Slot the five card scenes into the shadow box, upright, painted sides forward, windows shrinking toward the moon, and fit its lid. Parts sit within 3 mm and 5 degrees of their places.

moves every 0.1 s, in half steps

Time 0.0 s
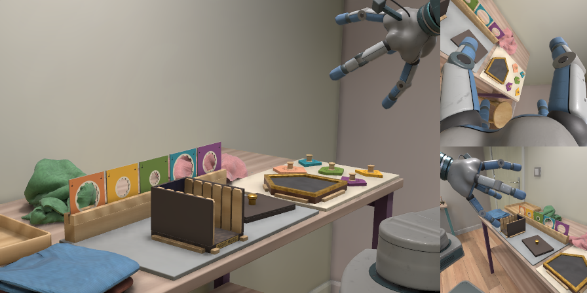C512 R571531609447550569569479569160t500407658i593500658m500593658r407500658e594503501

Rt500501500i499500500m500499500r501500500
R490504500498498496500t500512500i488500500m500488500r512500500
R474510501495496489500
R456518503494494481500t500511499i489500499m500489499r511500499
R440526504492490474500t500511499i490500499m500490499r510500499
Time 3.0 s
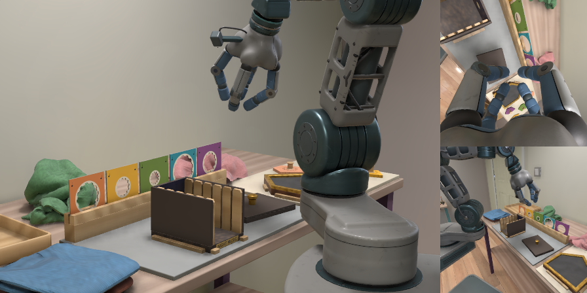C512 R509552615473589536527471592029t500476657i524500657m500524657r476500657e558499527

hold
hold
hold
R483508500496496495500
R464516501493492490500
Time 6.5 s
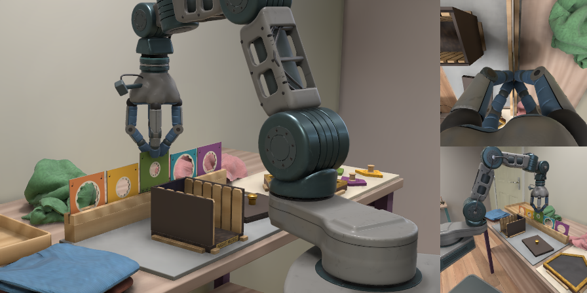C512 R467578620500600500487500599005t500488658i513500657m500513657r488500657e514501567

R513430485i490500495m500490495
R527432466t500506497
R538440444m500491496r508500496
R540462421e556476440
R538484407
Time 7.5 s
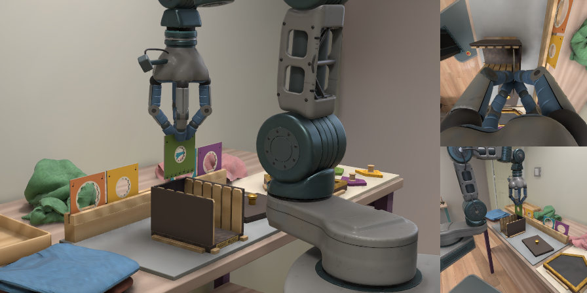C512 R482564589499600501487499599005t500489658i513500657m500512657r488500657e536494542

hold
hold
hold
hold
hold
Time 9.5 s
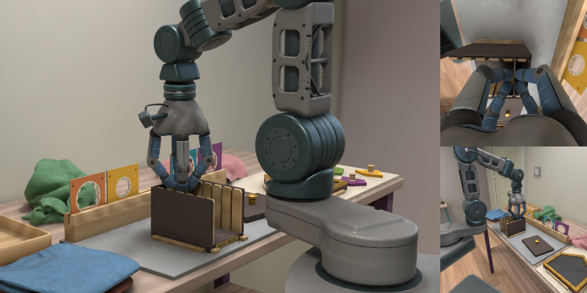C512 R482588588501600501484499599016t500482658i518500657m500517657r482500657e532494545

Rt500498500i503500500m500504500r498500500
R500492500i502500501
R500474500i502500501m500503501
R496454502t500495500i506500500m500507500r495500500
R488436506i505500500m500505500
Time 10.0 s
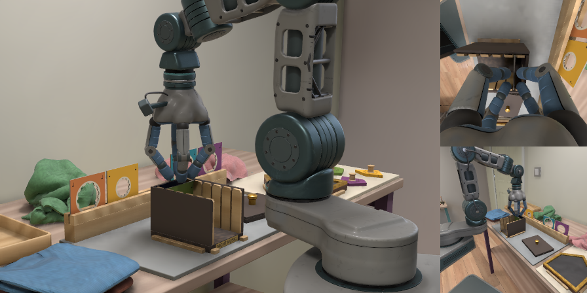C512 R482581588501600501484499599025t500478658i522500657m500523657r479500657e533494543

R468434514
R441450524500502500500
R421470534499502502500e438504544
R413488538499502502500
R424498536499502502500
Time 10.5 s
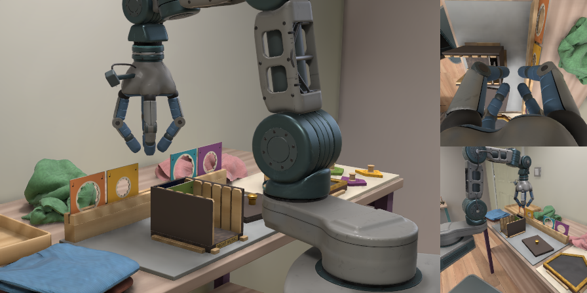C512 R465572595501600500486500599030t500476658i525500658m500525657r476500657e522495550

R441502524
R462500515
R484500505
R496500502
hold
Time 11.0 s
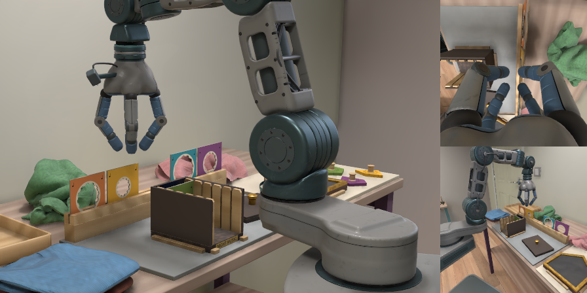C512 R458572598500600500486500599030t500476658i525500658m500525657r476500657e514497554

hold
R489514509t500501500i499500500m500499500r501500500
R478530516t500504500i496500500m500496500r504500500
R477540518t500503498i495500498m500496498r504500498
R483540513t500502500i497500500m500497500r503500500
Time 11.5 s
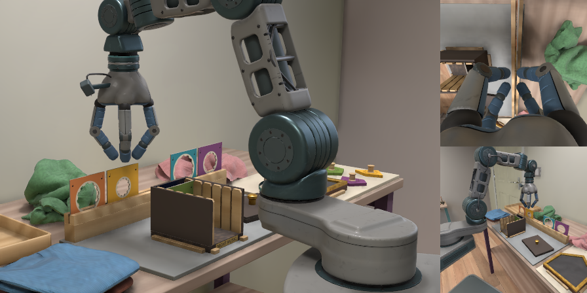C512 R454577601500600500486500599024t500479657i522500657m500522657r478500657e510499557

R491536506t500502499i496500499m500497499r503500499
R496532502t500503501i497500501m500498501r502500501
R500522500t500504501i496500501m500497501r503500501
R501512498t500504501i496500501m500497501r503500501
R500504500t500505500i495500500m500496500r504500500
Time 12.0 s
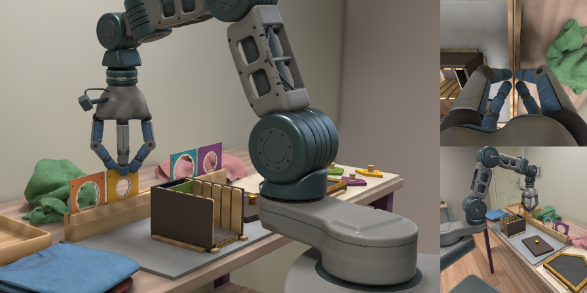C512 R453584602500600500486500599015t500484658i516500658m500518657r482500658e508500559

Rt500506500i494500500m500495500r505500500
Rt500506500i494500500m500495500r505500500
Rt500501500i499500500m500495500r505500500
R500496500m500495500r505500500
R500478500t500505498i493500497m500496498r504500498
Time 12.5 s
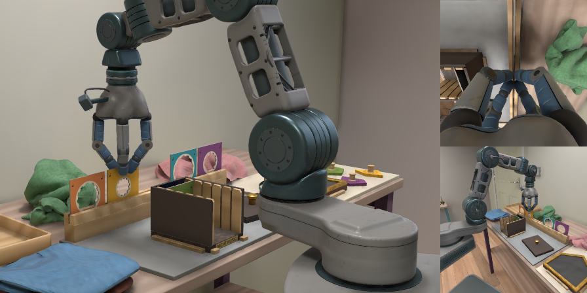C512 R453584602500600500486500599008t500487658i514500659m500513658r487500658e508500559

R501454498t500509496i488500494m500492495r508500495
R507436493t500509496i488500494m500492494r509500494
R517430487m500492495
R540434475
R563442464
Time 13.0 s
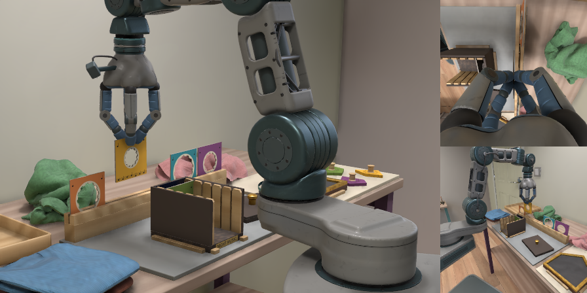C512 R457569599500600500486500599005t500489658i512500658m500513657r488500657e514497554

R583462457
R593484454e589486453
R595500455498502499500e590494454
R589504459
R569506466
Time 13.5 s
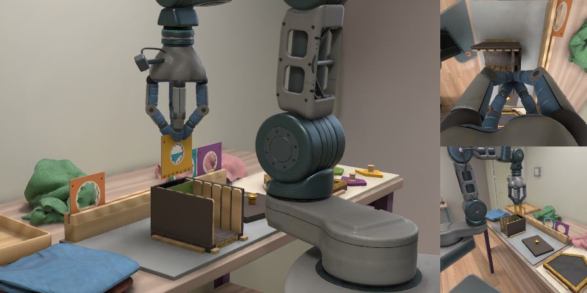C512 R482564587499600501487499599005t500489658i512500658m500513657r488500657e536494541

R546506477
R525504489
hold
hold
hold
